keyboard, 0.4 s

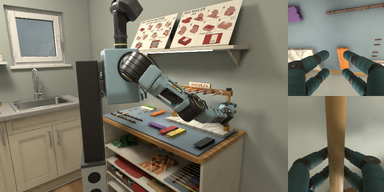R 508 308 1132, 47 0 88, -88 0 47, 5, tips 19 -10 131, 19 11 131, -19 10 131, -19 -10 131. L -17 311 1455, 38 93 2, -51 19 84, 23, tips 18 20 131, 19 -20 131, -19 -20 131, -19 19 131. Base. Camera 1368, 0 20 98, 100 2 0

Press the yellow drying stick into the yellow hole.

R> x1 L> a96 f55 w26 q4 j10
